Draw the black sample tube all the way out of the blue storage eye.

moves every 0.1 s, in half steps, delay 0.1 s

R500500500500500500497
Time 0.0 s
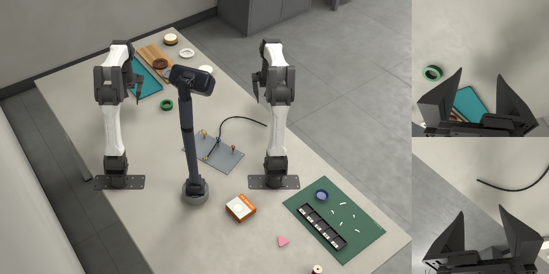C549 R562805560499600497400499501075 L414807561501600499400501500075

R491500492500502500500
R475500479503508500495
R454498459506514500500
R432492441510518498494
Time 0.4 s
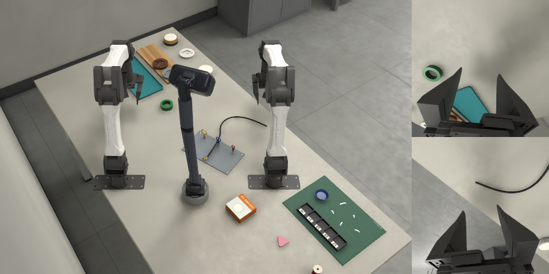C549 R560806558499600496400499504067 L415807561501600499400501500075

R417490430513522498500
R410494426516526498494
R407498423514528497500
R406500419513530495494
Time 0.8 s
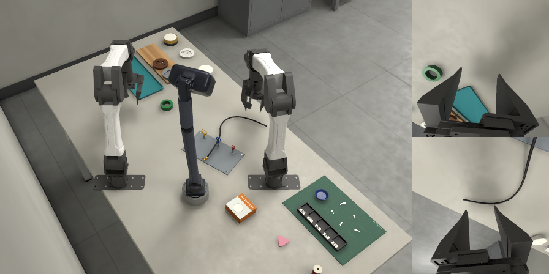C549 R544805545500600504402499518055 L414807561501600499400501500075

R407500418513530495500
R410500418513530495493
R410498418513530493500
R411498419513528493500
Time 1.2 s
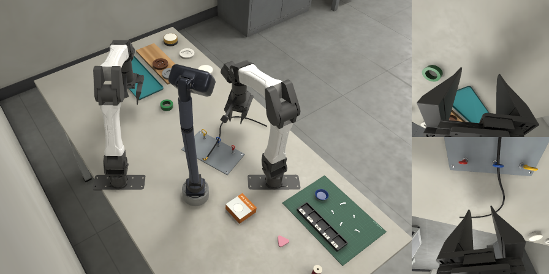C549 R526805530503599511407499536042 L414807561501600499400501500075

R411502416513528493500
R416510415510530493500
R424518420510528493500
R433530428507524490497
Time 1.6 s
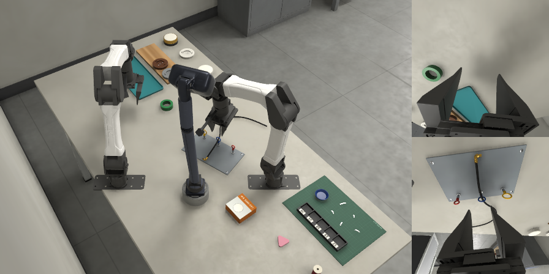C549 R509806515509598517415498552042 L414807561501600499400501500075

R446532446505520491497
R458528463504516493500
R471516478
R484506491503504497500
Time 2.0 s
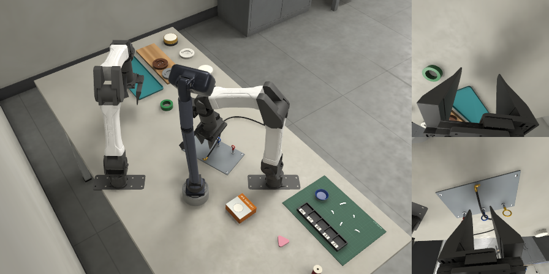C549 R499811506515597518422500562039 L414807561501600499400501500075

hold
hold
R497504503
R502514504
R507526504501498499496
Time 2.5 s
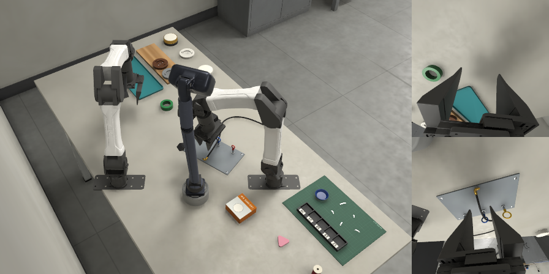C549 R498812505515597519422500563039 L415807561501600499400501500075

R516542504
R523548505501498499496
R524548509501498499500
R520544511
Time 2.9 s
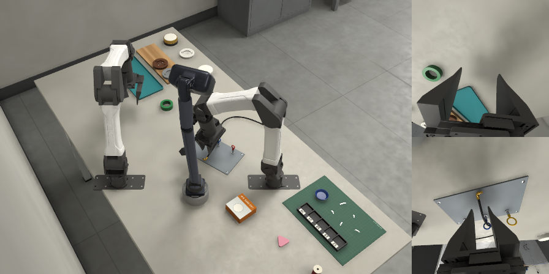C549 R500819505516597518422501562031 L415807561501600499400501500075

R514540511
R510536510503498500497
R509530508503498500500
R509524505
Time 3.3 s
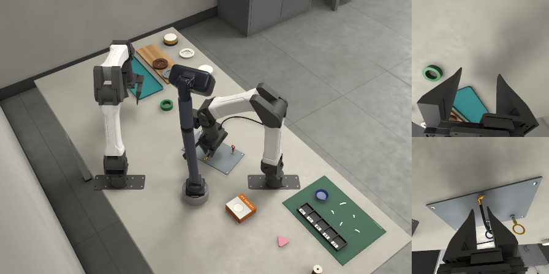C549 R502826506515597519421500561028 L415807561501600499400501500075

R509518503
hold
hold
R504508504500500497478
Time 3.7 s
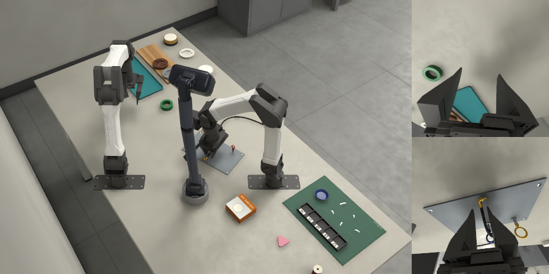C549 R503828507514597519421500561028 L414807561501600499400501500075

hold
R504506504
R504504504501498499500
hold
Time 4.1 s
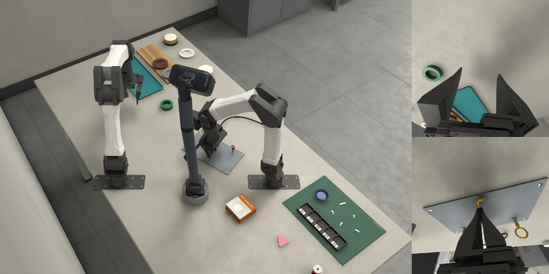C549 R503828507515597519421500562005 L415807561501600499400501500075

R503506503501500499497
hold
hold
R493496493499498499507
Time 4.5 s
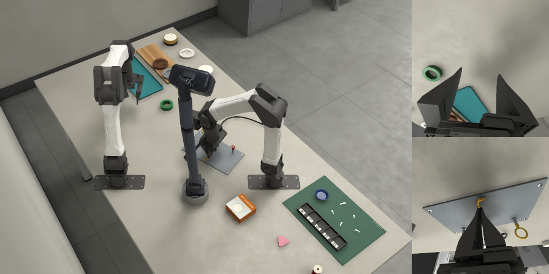C549 R503828507515597519421500561004 L415807561501600499400501500075

R475488482497496500500
R452478469496496502500
R429472455493494504500
R414474443489490506500
